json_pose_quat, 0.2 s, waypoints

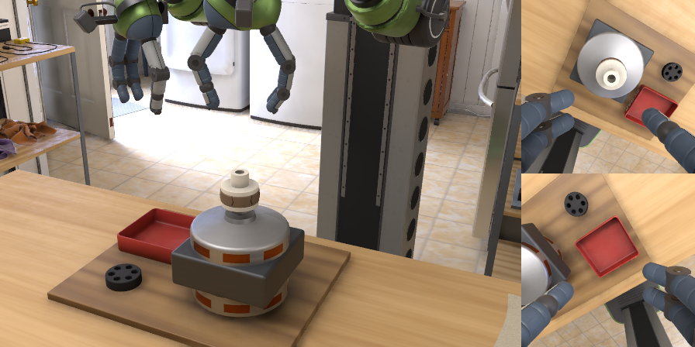R 631 -76 265, 0 0 -100, -34 -94 0, 60, tips 0 -39 145, 12 38 147, -12 38 147. L 652 115 299, 0 0 -100, 50 -87 0, 59, tips 0 39 146, 12 -37 146, -12 -37 146. Base. Camera 1249 518 504, -78 -49 -39, -54 84 1
{"right": {"position": [0.631, -0.076, 0.265], "rotation": [0.002, 0.985, -0.174, -0.002], "gripper": 0.060, "thumb": [0.000, -0.039, 0.145], "index": [0.012, 0.038, 0.147], "middle": [-0.012, 0.038, 0.147]}, "left": {"position": [0.652, 0.115, 0.299], "rotation": [0.000, -0.966, -0.258, 0.001], "gripper": 0.059, "thumb": [0.000, 0.039, 0.146], "index": [0.012, -0.037, 0.146], "middle": [-0.012, -0.037, 0.146]}, "base": [0.000, 0.000, 0.000]}

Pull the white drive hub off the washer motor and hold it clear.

{"right": {"position": [0.626, -0.076, 0.268], "rotation": [0.000, 0.985, -0.170, 0.001], "index": [0.012, 0.039, 0.147], "middle": [-0.012, 0.039, 0.147]}, "left": {"position": [0.647, 0.115, 0.302], "rotation": [-0.001, -0.967, -0.255, 0.000], "thumb": [0.000, 0.039, 0.145], "index": [0.012, -0.038, 0.146], "middle": [-0.012, -0.038, 0.146]}, "base": [0.016, 0.000, 0.000]}
